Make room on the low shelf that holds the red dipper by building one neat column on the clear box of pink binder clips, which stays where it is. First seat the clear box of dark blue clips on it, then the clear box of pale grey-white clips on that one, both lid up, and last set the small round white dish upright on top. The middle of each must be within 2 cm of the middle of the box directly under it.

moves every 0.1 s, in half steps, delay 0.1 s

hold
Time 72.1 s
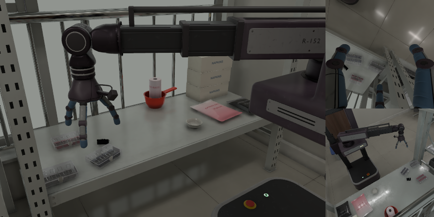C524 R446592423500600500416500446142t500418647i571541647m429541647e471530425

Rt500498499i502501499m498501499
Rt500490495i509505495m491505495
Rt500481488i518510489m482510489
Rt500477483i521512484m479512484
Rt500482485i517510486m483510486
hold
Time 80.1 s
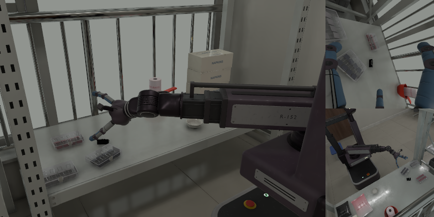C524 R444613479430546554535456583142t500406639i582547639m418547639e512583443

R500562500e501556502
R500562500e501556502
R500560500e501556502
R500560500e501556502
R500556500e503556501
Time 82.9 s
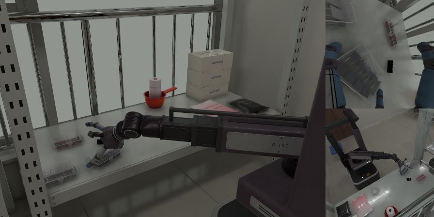C524 R434646487437562547527461588142t500407639i581547640m419547640e497608453

Rt500510505i490494504m510494504
Rt500508502i490494502m510494502
Rt500500499i490494500m498501499
Rt500496498i498499501m503498502
Rt500499500i497498503m508494504
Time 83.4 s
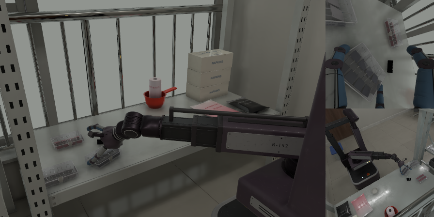C524 R434646487437562547527461588141t500418646i564537647m431541646e497608453

Rt500503501i496497503m512492504
Rt500505502m508494503
Rt500511504i492495500m509493501
Rt500511505m508492501
Rt500509504i495498499
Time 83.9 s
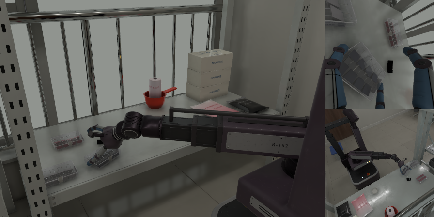C524 R434646487437562547527461588134t500416645i558533650m436539648e497608453

Rm508489502
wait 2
Rm509487503
R498488501e497488499
R498474501e497474499
R500460500e499462498
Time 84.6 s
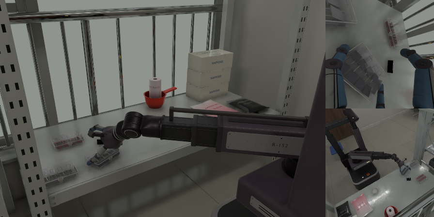C524 R434646487437562547527461588131t500418646i553531649m435541646e497607454

R500460500t501507503m509487503e502462499
R500472500e502474499
hold
Rt501508503m508487503
Rt501508503
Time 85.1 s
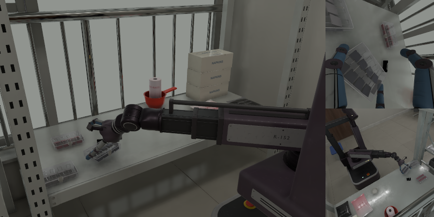C524 R434639487437562547527461588132t500417646i553531649m435540646e497601454

Rt501508503m509487503
Rt501508503
Rt501507503
R502496499502500503500t502507502
R501484497507500508500t502508503
R490472503511502514500t502508503
R466462518515508517500t502508503
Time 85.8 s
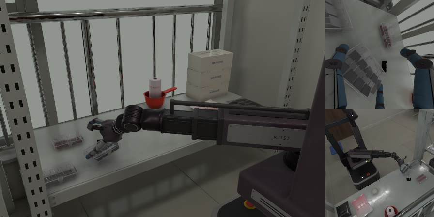C524 R434638486436559548528460587132t500416646i553531649m434539646e498601453

R437464535512516516500t502508503
R411476553509522511500t502508503
R395488565505524504500t502508503
R387494572501526502500t502508503
R385498576500526500500t502508503
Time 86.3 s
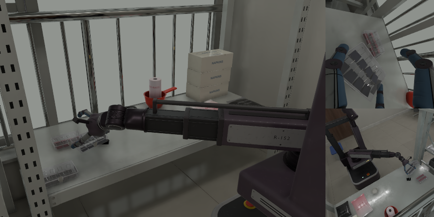C524 R418632496438550560542457580132t500416646i553531649m434539646e484601454

R386500578500528500500t502508503
R390504577498526497500t502508503
R402512570494524494500t502508503
R421520559489518493500t502508503
R446528542485512490500t502508503
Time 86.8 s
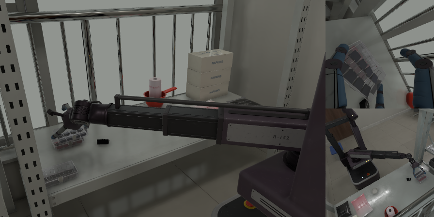C524 R396634513452553570556457571132t500416646i553531649m434539646e453601464

R470528527485506490500t502508503m510488503
R487526513486502492500t502508503
R496518505490500494500t502508503
R498510501t502508503
Rt502507502
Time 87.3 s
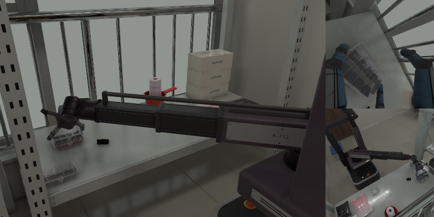C524 R390639517457562566557461573132t500416646i553531649m434539646e441601471

R500504500t501507502
Rt501507502
Rt501506502
Rt501505502m509491503
Rt501502501m503495501
Rt500499500m499499500
Rt500498500i501501500m498499500
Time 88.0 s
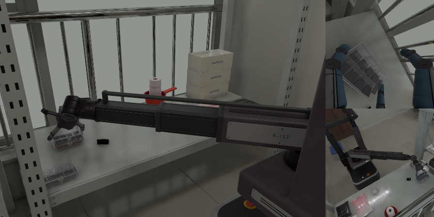C524 R390639517457563565557463573131t500417646i553531649m435542646e441601472

Rt500498500i502501500m497499500
Rt500499500i503502500m497499500
Rt500497499i506503500m496500501
Rt500493496i517510497m491502498
R500498500t500488491i522513493m485505494
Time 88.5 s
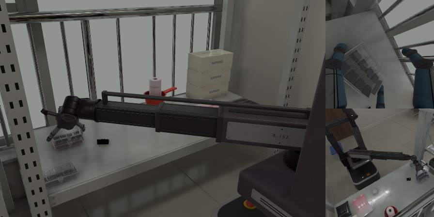C524 R390640517458563565556462573142t500412644i558534649m430544645e441601472

Rt500485488i520511491m485505491
Rt500493494m493503495
Rt500502501i506503496m499500498
Rt500507505m502499500
Rt500506504
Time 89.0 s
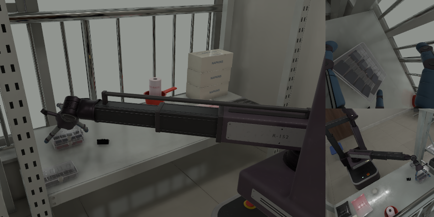C524 R390639517458562566556461573142t500401636i580546640m418547639e441601472

Rm501500500
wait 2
R509482488510500506500t500504503i496498503m502499502
R519462473519500512500t500509506i492495506m507496506
R525446457527496519500t500511507i490494507m509495507
R528444449527490519500t500511505i490494505m510494506
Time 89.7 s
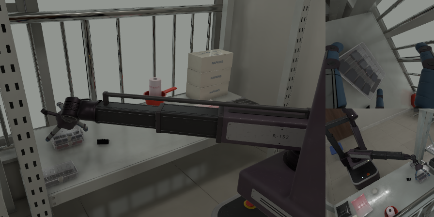C524 R391637516456558568557459571142t500410642i578545642m421546641e443601469

R522458443520476514500t500509502i489494502m511493503
R515476440511464507500t500507501i490494501m511494502
R511494440504456502500i496498500m510495500
R507502442500454500500t500503500i497498500m504498500
R507506442497454499500t500506500i497499500m503498500
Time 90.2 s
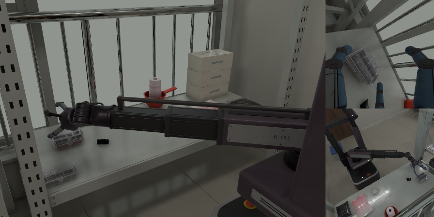C524 R395629504439545565548455576131t500424647i563536647m437536647e457601459

R508508444498452497500t500500501i496498501m503498501
R508508444498452497500t500504501i491495501m509494501
R509506445498452497500t500502499i500500499m500500499
R509506445499454498500t500503500i499499500m501499500
R509506445499452498500t500506500i495497500m504498500
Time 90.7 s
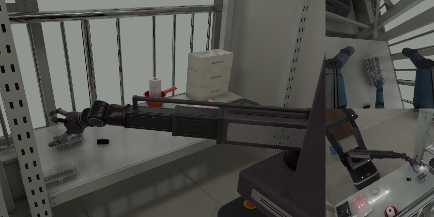C524 R396630491422548540518456588117t500429648i556532648m444532647e469601461

R509506445498452497500t500501500i503501500m497502500
R510506447498452497500t500500499i504502499
R509506445498452497500i505503499
R509506445501452497500
R510506447501452497500
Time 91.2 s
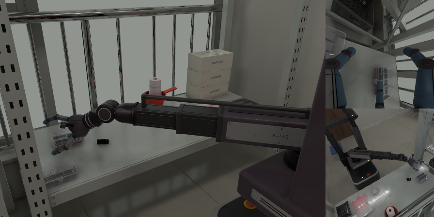C524 R398632478414550511486457589122t500431647i559534647m441534647e475601466

R512506446501452497500
R512506446501452497500
R511506444501452497500
R510508447500452496500
R509508448500452496500
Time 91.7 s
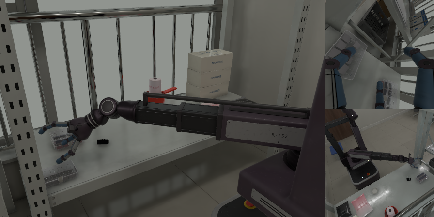C524 R400633466417553482456457579123t500431646i560535647m440535647e476601470

R505512450501456495500
R499514452503462493500
R493518457504472491500
R487520466506480490500
hold
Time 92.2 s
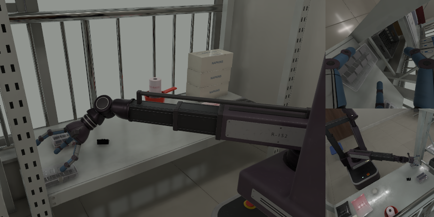C524 R401636455428557459432459561123t500431646i560535647m440535647e469601473

R494508490
hold
hold
hold
R500502500
R500510500e499512503
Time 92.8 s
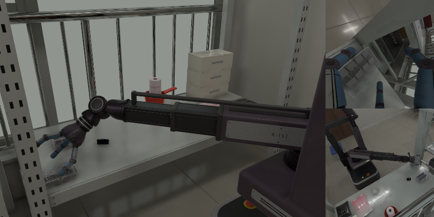C524 R400638452432560457428460557123t500431646i560535647m440535647e466601472

R498526501e499528503
R498542501e498542501
R500550500e498550501
R500546500e500546500
R500530500e500530500
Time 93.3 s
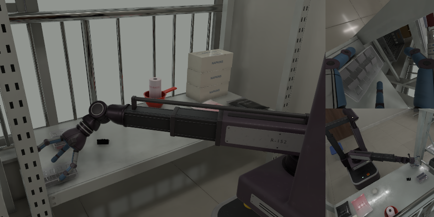C524 R400644452432560457428460557123t500431646i560535647m440535647e466607472

hold
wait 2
Rt500503500i499499500
Rt500509500i494497500m505497500
Rt500513500i490494500m509495500
Ri490494500m509495500
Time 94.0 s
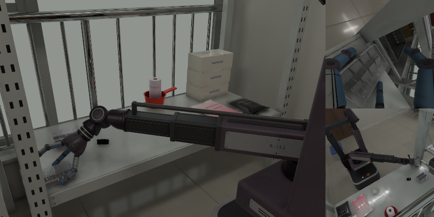C524 R400647452432560457428460557119t500434647i558534647m441534647e466611472

Ri490494500m509495500
Rt500503500i490494500m509495500
Rt500504500i490494500m510494500
Rt500495500i499500500m500499500
Rt500499501i498499500m503497500
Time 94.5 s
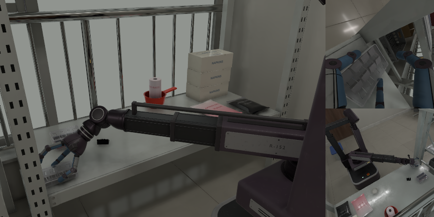C524 R400647452432560457428460557091t500444647i543525647m453528647e466611472

Rt500503500i495497499m505495499
Rm508496499
Rt500510500i491495499m511494499
Rt500510500i493496499m511492499
Rt500510499i494497499m509491499
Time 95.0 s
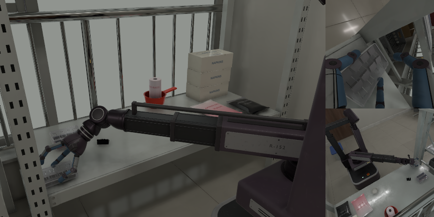C524 R400647452432560457428460557085t500443647i537521646m456527646e466611472

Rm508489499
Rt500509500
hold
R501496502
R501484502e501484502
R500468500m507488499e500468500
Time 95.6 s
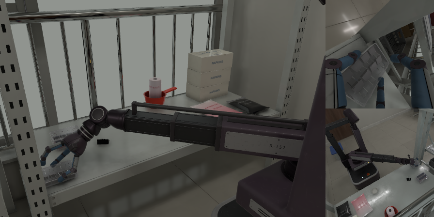C524 R400647452432560457428460557079t500444647i531518645m457528646e466611472

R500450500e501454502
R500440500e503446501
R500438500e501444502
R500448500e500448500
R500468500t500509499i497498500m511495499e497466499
